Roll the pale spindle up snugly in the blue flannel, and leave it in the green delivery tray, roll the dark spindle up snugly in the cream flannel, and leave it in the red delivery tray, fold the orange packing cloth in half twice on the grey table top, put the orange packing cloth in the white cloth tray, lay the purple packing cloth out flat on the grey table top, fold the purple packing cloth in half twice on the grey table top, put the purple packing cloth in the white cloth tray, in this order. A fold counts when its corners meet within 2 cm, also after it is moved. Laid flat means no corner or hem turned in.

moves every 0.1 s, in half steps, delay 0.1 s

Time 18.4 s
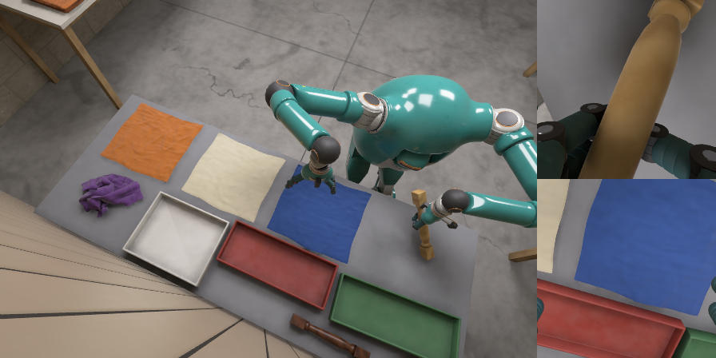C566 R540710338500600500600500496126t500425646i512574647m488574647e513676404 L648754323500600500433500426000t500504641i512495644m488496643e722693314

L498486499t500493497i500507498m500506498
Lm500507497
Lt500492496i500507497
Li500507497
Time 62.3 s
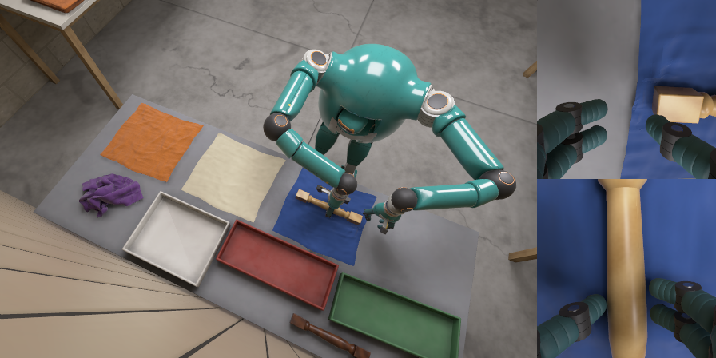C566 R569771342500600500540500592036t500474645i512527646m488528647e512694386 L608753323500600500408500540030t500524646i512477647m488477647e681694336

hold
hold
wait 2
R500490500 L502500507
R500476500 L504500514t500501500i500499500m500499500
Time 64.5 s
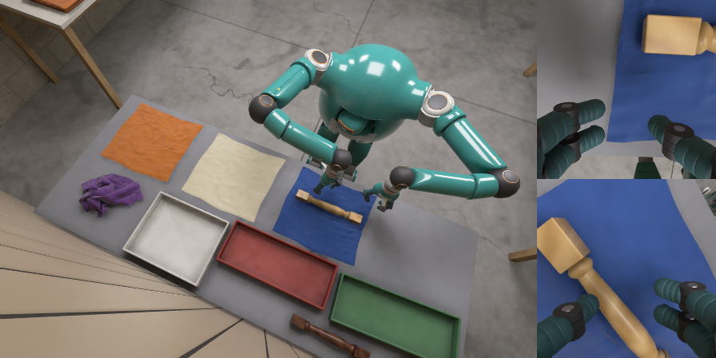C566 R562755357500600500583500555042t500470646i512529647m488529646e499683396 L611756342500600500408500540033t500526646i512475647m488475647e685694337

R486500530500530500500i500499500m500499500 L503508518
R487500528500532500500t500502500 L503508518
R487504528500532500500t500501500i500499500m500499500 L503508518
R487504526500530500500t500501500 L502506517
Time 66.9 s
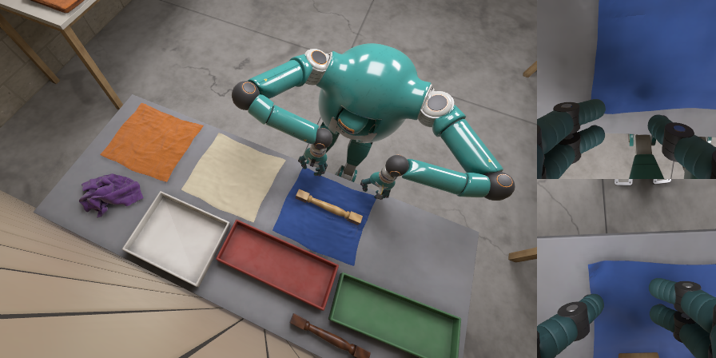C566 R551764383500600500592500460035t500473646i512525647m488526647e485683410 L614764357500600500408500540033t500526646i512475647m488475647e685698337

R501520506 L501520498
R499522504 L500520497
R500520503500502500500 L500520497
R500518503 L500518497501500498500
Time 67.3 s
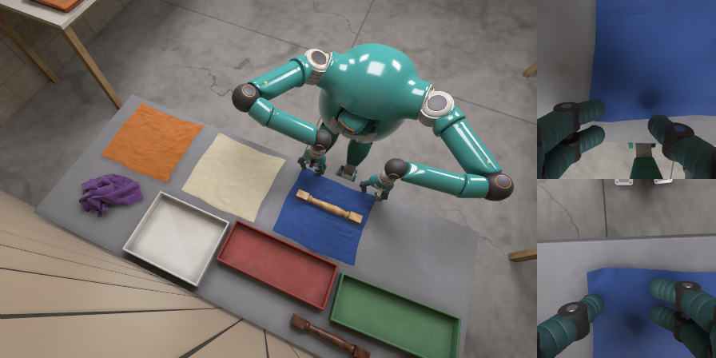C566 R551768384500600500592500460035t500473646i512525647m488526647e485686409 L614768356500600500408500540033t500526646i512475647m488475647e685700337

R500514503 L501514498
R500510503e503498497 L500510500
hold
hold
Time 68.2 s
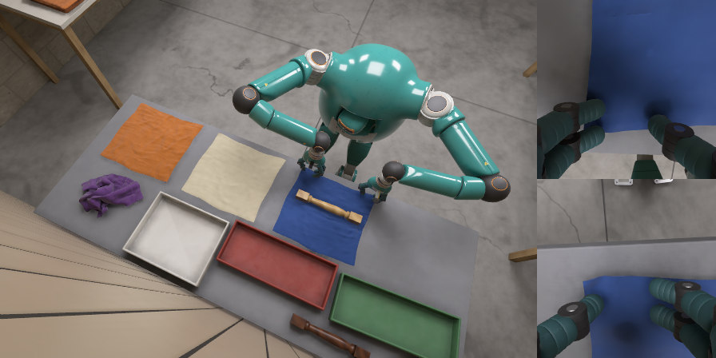C566 R551772384500600500591500459035t500473646i512525647m488526647e486687408 L613771356500600501408500540033t500526646i512475647m488475647e685702337

R500506500 L502504501
R500504500 L502506501
R500504500 L500506500
R500504500
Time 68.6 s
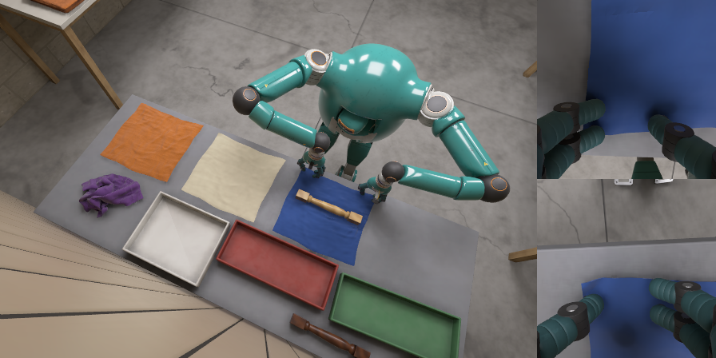C566 R551773384500600500591500459035t500473646i512525647m488526647e486687408 L614773356500600501408500540033t500526646i512475647m488475647e685703337

R500504500 L500504500
R500504500 L500504500
R500506500 L500504500
R500506500
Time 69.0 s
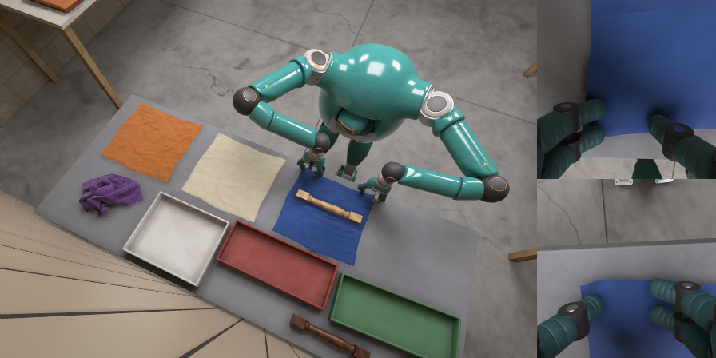C566 R551774384500600500591500459035t500473646i512525647m488526647e486688408 L613773356500600501408500540033t500526646i512475646m488475647e685703337

R498504499
R498506499
hold
R500504500m500499500 L500506500t500501499
hold
Li500499501
Lm500499500
Rt500501500
Lt500499500i500501500m500502500
Lt500495499i500504499m500505499
Rt500505499i500497500m500497500 L499504502t500490497i500507498m500508498
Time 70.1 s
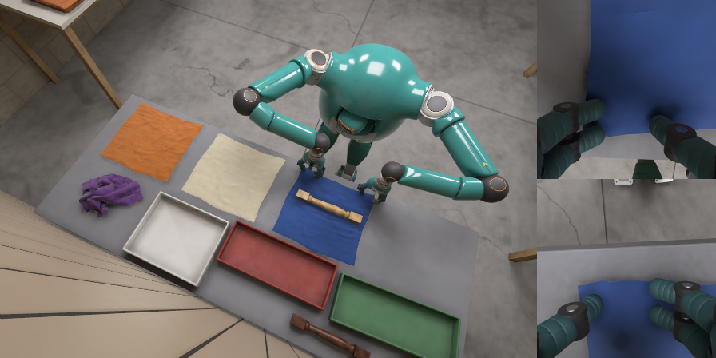C566 R551774384500600500591500459035t500473646i512525646m488525647e486689408 L614773356501600500408501540034t500526645i512476646m488475646e684703337

R501504498t500509498i500494499m500494499 Lt500486496i500511497m500511497
Rt500514495i500490497m500489497 L496502502t500488497i500510498m500510498
R501504498t500514495i500488497m500488497 L494502501t500493499
R503502500t500509497i500492498 Lt500499501i500503501
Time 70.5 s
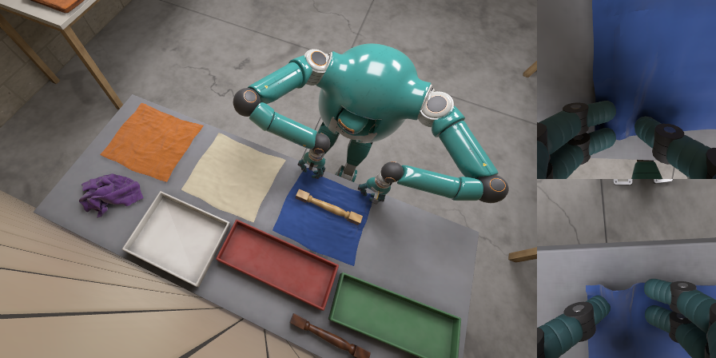C566 R551774384500600500591500459021t500482644i512520645m488520646e486689407 L613774356500600501408500540011t500513641i512485644m488486644e684704337

R503502500t500503500i500496500m500496500 L497502500m500500501
R503502500t500499502i500500501m500500501 L499504502t500504502i500498502m500497502
R503504500t500497502 L497506503t500506502i500495502m500495502
R504506498t500496502i500503501m500503501 L496506502t500507503i500493503m500493503
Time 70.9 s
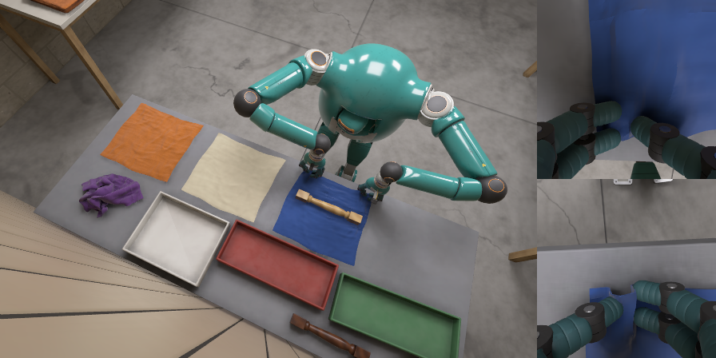C566 R552775384500600500591500459006t500489642i512512644m488512644e487689407 L613774356500600500408500540007t500512642i512488644m488488644e683704336

Rt500495503i500504502m500504502 Li500494503
R503506500t500494503i500506503m500506503 L499506502t500505503
R503506500m500504502 L499506502t500504502m500496502
R501506498t500499501i500501501m500501501 L497506500t500499500i500500501m500500501
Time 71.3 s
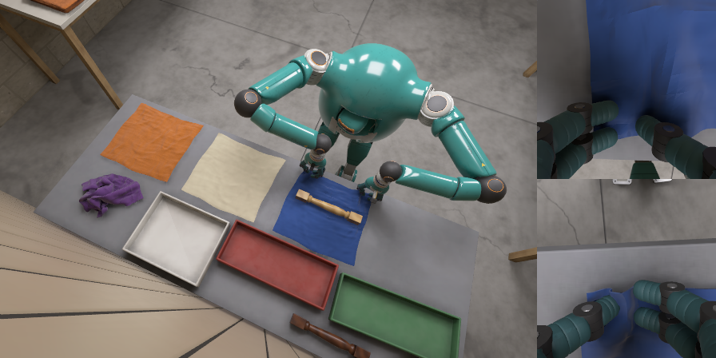C566 R553775384500600500591500459009t500487643i512513645m488513645e487689406 L612773357500600500408500540013t500516644i512486645m488486645e683704336

R501506498t500503500i500498500m500498500 L496506502t500495498i500503499m500503499
R503504500t500507498i500495499m500495499 Lt500491497i500506498m500507498
R504504498t500509497i500494499m500493498 L499504502t500490497i500507498m500508498
Rt500508497i500494498m500493498 L497502500t500491497i500507498m500508498
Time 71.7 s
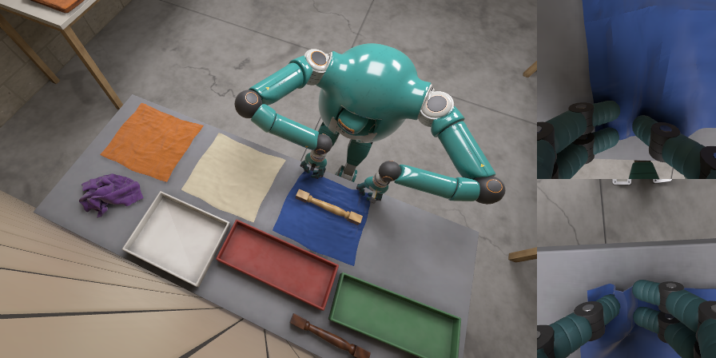C566 R553775383500600500591500459006t500489643i512512645m488512645e488689406 L611774357500600500408500540007t500512643i512488644m488488645e682705336

R501502498 L496502502t500493497i500506498m500506498
R501504498t500502500i500498500 Lt500496499i500504500m500504500
Rm500498500 L499504502t500498500m500503500
R504504498t500502500i500498500 L499504502
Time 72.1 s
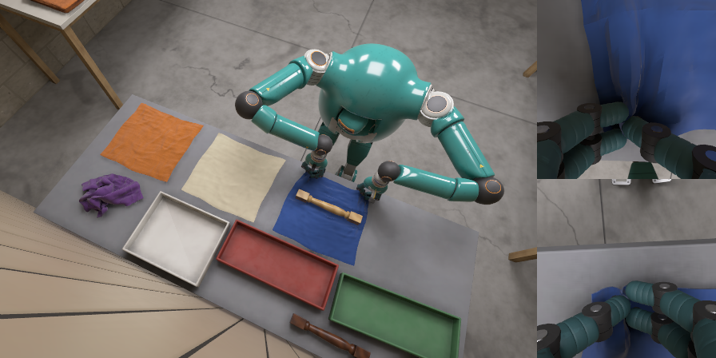C566 R554775383500600500591500459000t500494641i512507643m488506643e488690405 L611774357500600501408500540000t500506641i512494643m488493644e681705336

Rt500504499i500497500m500497500 L496506502t500497499
R504504498t500505498i500497499m500497499 L496506502
Rt500507497i500495499m500495498 L496504502t500495498i500503499m500504499
R504504498t500513494i500491497m500491496 Lt500489495i500508497m500509497
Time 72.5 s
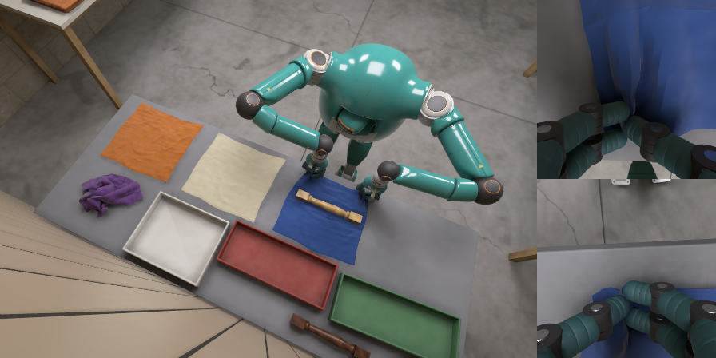C566 R554775383500600500591500459000t500494642i512506644m488505644e489690404 L610774357500600501408500540000t500506642i512494644m488494644e681705335

Rt500513493i500491496m500490496 L496504502t500487493i500510496m500511495
R504504498t500513493i500491496 Lt500487493i500510496m500512495
Rt500513493i500491496m500490496 L497504500t500487493
hold
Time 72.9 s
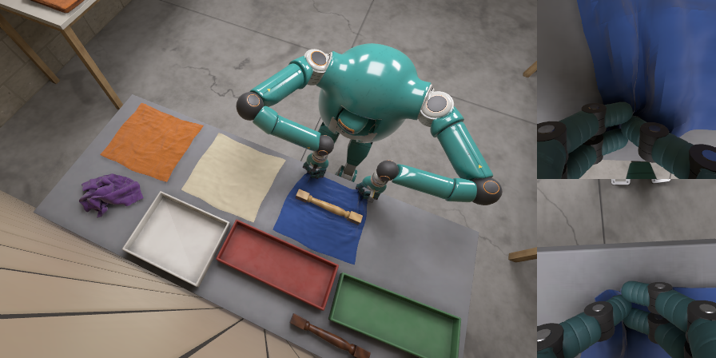C566 R555775383500600500591500459000t500495642i512505643m488504644e489690404 L610774358500600501408500540000t500505642i512496643m488494644e680705335

L499504502i500509496
Rt500514493
Ri500491496
hold
Ri500490496
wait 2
R500500500m500490495 L500500500
R500494500 L500494500
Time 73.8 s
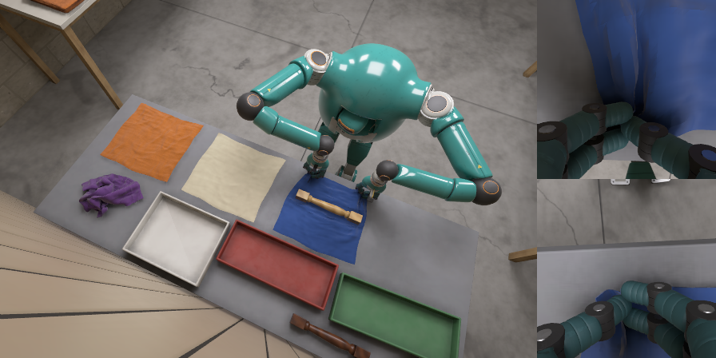C566 R555775382500600500591500459000t500495642i512504644m488504644e489690404 L609774358500600501408500540000t500505642i512496643m488495644e680705335

R500486497 L500486497t500487493
R500478497t500514492m500489495 L500478497m500511495
R498474496 L498474496
R497472495 L498472493t500487493i500509496m500511495
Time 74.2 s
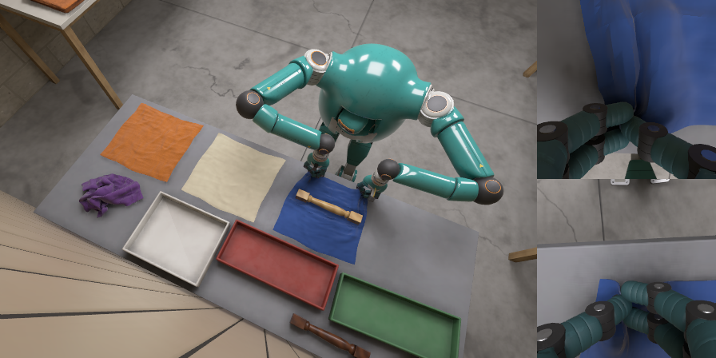C566 R555771382500600500591500459000t500495643i512504644m488504644e489688404 L609770357500600501408500540000t500504642i512497643m488495644e680704335

R496472492506500499500 L496472492504500498500
R496472489508500496500i500490495 L496474489507500498500
R494474488509498495500 L494476485508500496500t500486493
R491476485511500496500 L493476484511500496500
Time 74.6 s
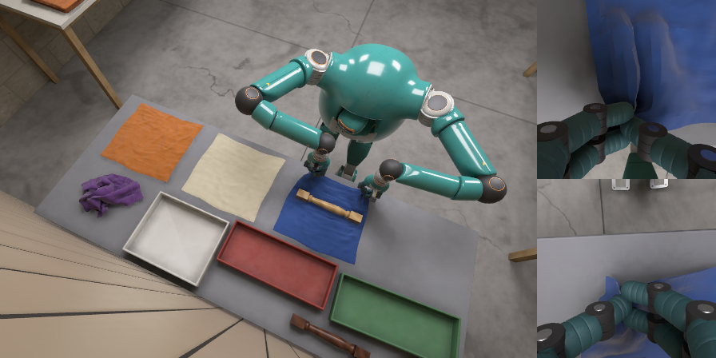C566 R554765380502600504591500460000t500495643i512504644m488504644e488685406 L609764355501600504408500540000t500504642i512497644m488496644e680701335

R491476482511500496500 L492476481511500496500i500510495m500509496
R491478480511500496500 L492478478509500495500i500512495m500508497
R491482480511500496500 L492482478509500495500t500488493
R491484480508500496500 L491484480508500496500i500512494m500509496
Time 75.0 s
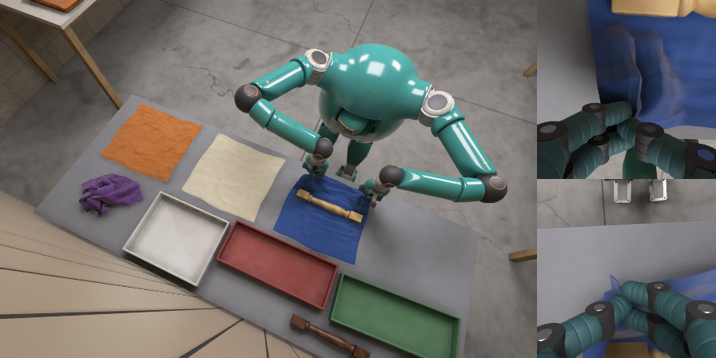C566 R552760376505599512591500460000t500495643i512504644m488504644e488683407 L607759351505599512408500540000t500502642i512496645m488499643e678698335

R493488484505500497500 L494488482505500497500i500512494
R495492491504500498500 L496492489504500498500t500487493
R497496495 Lm500509496
L500500497
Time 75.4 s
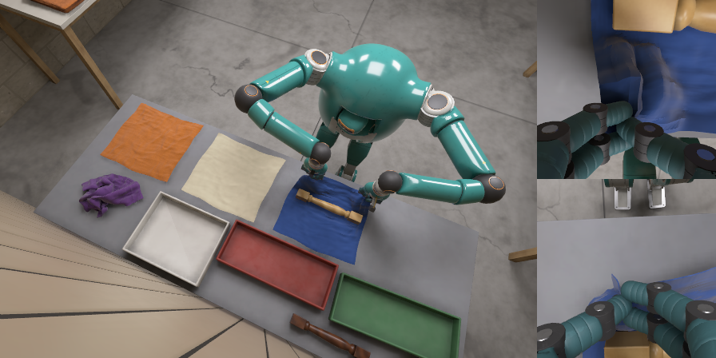C566 R551758373507598516592500460000t500495643i512504644m488504644e488683406 L606757348506599516408500540000t500501642i512496645m488499643e676698334

Li500513494
Lm500510495
L500500500i500513493
R500498497503500500500 L500498497501500498500i500513493
R496496492504500498500 L496494492504500498500
